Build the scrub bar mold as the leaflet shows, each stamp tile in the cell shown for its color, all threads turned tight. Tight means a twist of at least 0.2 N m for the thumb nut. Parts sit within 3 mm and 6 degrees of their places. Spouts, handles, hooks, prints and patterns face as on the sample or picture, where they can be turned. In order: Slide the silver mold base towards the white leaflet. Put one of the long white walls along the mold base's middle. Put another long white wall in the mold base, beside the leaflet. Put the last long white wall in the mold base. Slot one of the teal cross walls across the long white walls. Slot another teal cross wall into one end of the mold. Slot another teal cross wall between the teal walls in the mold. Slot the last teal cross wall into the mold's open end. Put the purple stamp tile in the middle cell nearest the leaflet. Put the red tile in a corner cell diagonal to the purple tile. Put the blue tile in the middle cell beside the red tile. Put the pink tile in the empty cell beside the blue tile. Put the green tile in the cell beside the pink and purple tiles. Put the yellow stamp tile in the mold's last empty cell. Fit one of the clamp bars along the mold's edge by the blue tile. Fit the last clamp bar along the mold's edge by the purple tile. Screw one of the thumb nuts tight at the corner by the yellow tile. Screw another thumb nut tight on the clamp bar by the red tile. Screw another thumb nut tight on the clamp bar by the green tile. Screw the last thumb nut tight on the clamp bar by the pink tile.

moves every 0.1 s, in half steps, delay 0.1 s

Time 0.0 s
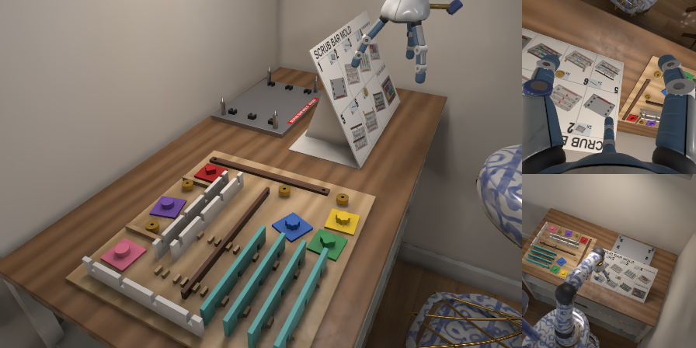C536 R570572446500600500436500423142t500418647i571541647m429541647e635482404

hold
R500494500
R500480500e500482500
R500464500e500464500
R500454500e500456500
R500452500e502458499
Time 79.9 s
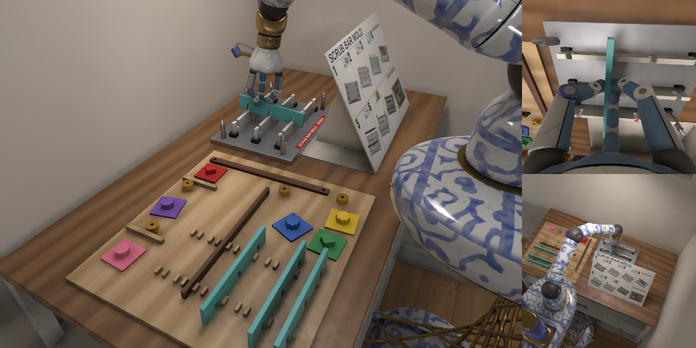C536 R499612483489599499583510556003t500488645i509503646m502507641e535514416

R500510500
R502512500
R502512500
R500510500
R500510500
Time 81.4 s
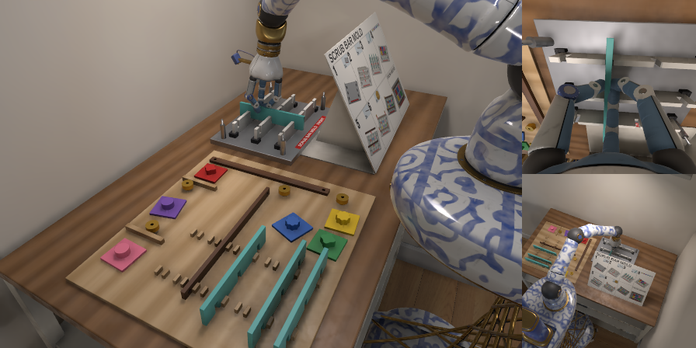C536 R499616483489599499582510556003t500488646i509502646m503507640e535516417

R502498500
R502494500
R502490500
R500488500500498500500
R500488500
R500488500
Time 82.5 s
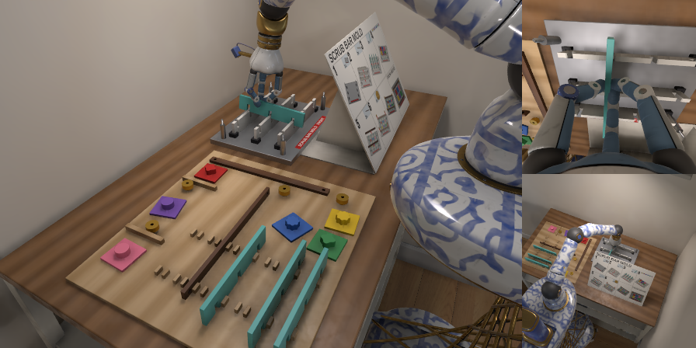C536 R499611483488599498581511557003t500488646i509503646m502507641e536513417

R500502500
R500510500
R500512500
R500510500
R502510500
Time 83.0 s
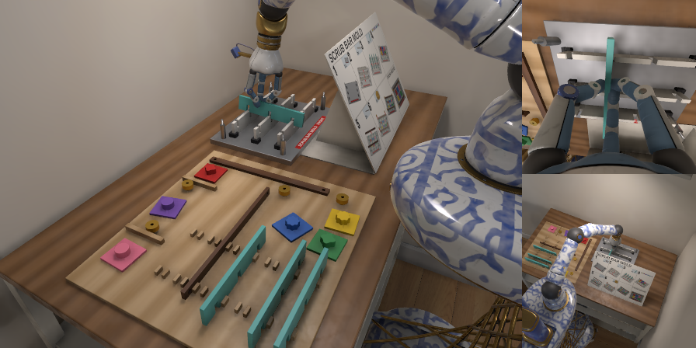C536 R499612483488599498581511557003t500488646i509503646m502507641e536514417

R502510500
R500510500
R500510500t500526483i464485467
R500510500
R500510500
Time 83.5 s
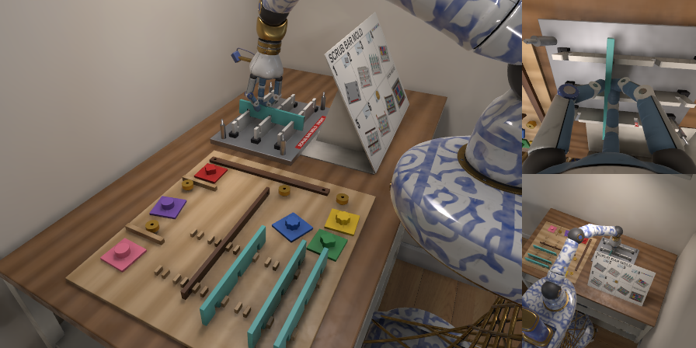C536 R499615483488599498581511557003t500488646i509503646m502507641e535516418

R500510500
R500512498
R501514498
R501514498
R502498500
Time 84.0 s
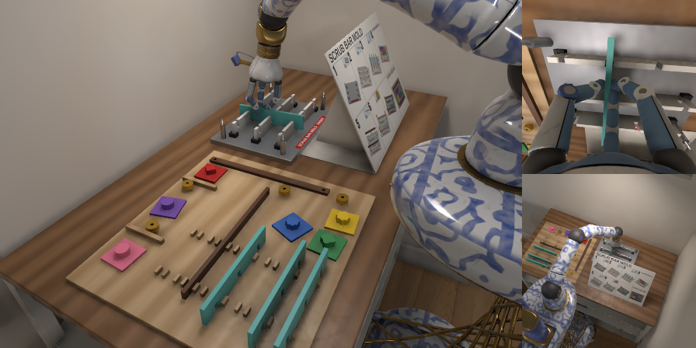C536 R499617484488599498581511557003t500488646i509502646m503507641e535517418

R501494498
hold
hold
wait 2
R501500498
R503504497502498500500t500526484i463486467m518480479
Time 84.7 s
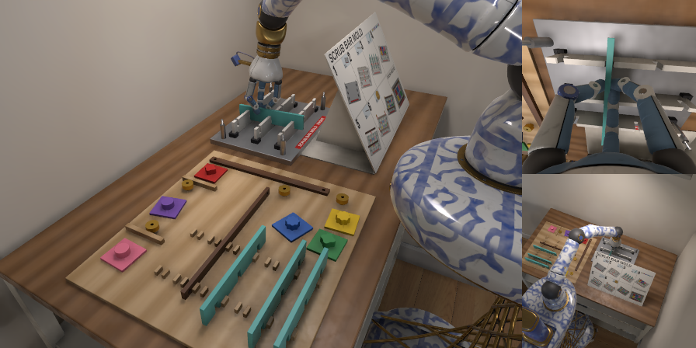C536 R499617484488599498581511557003t500488646i509502646m502507641e535517418

R503506497
R503508497501498498500
R503512497
R500508498504500499500
R500506500504500499500
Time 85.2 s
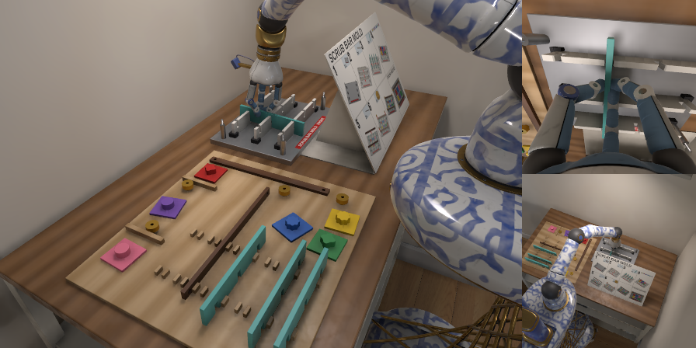C536 R499619483489599499581509558003t500488646i509502646m502507641e535518418

R502504500504498499500
R502504500
hold
R502502500
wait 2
R500500500
hold
Ri463487466m519481479
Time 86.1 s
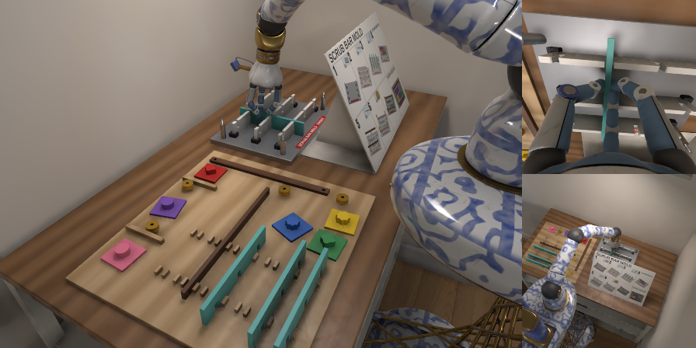C536 R499620483490599502580507559003t500488646i509502646m502507641e534518417

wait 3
Ri464487466m518481479
hold
Rt500523486i468485470m517485481
Rt500511495i485493490m506492493
R502500500t500499500i503499501m497501500
Rt500499500i504500501m495501500
Rt500499499i505500500m494501500
Rt500499499i504501500m494501501
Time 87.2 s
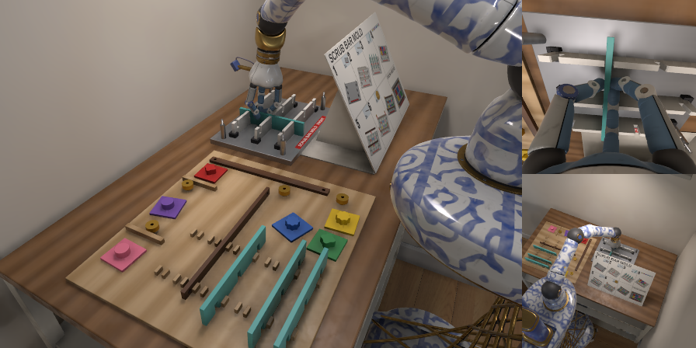C536 R499620483490599502580507559007t500485647i512503647m501508640e534518417

Rt500497499i504502500m493502502
Rt500492500i507506500m483505506
Rt500491500i506506500m478507508
R502502500t500496500i504506500m475508509
Rm476507509
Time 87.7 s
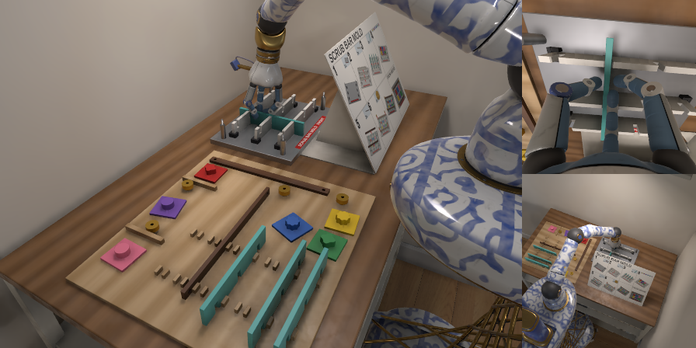C536 R499619484490599502580507559020t500478646i519507646m495509640e534518417

R501506498500496498500t500502500i500502500m475507509
R503506495500490500500m474507508
R503508495500484500500m473506507
R503506497502478500500i499500500m472506507
R503506497502472500500m472506507
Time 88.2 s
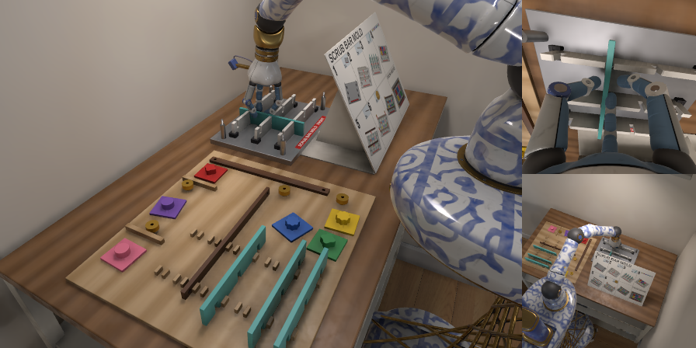C536 R499619484491600502576506565025t500478646i520511647m488510644e534518417

R505506497502470501500m472507506
R505506497502470501500m473507505
R505504497502472500500m473508505
R505500497502478500500m474509505
R506498499500486502500m475509504
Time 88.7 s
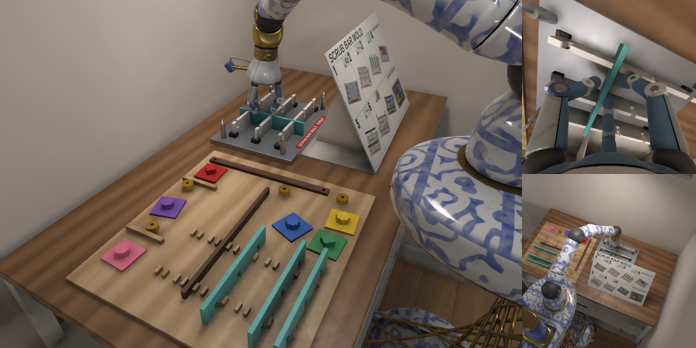C536 R498618484491600502555503583027t500478646i520511647m481509647e535517418

R506498499500492502500
R506502499500498500500m479508502
Rm481507502
Rm483507502
R508504500m484506502
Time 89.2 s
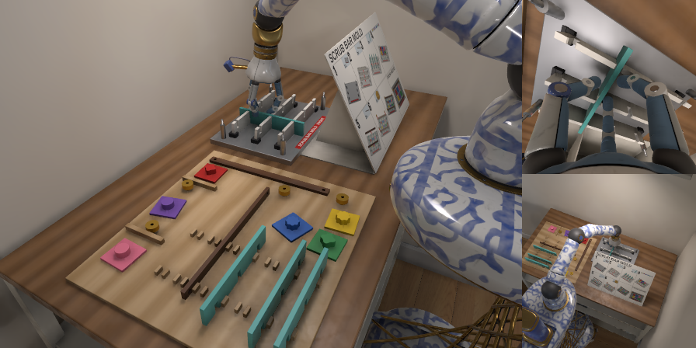C536 R498617484491600502549503587031t500478646i520511647m476512648e536516418

R506492501m485506502
R504476499m486506502
R503462479500494500500m488505502
R505454452500486500500m492503501
R505466425501478498500m510497498
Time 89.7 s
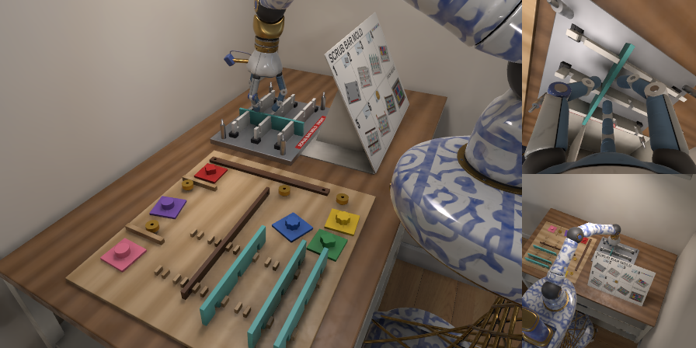C536 R499611481490600502546503589039t500478646i520511647m465517650e537512416

R507488406501472498500m515495497
R507498398501468498500m514495497
R509500397501468496500m508496498e508456437
R509500397501470496500m504498499e510460438
R506500396501470498500e515462443
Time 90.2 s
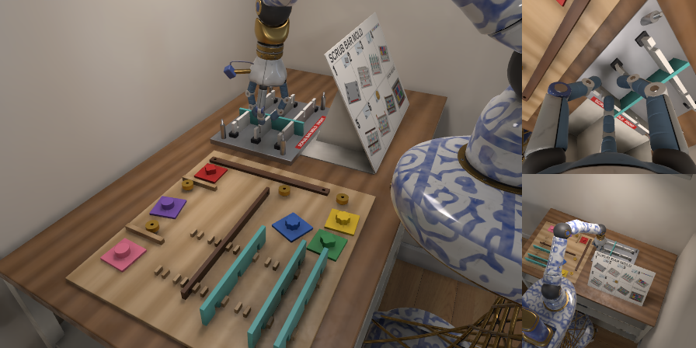C536 R501608454492600502520500598029t500478646i520511647m479512647e539496400

R508500395501470498500
R509500397501470496500
R507500398499468496500
R509500397499468496500
R509500397500470498500
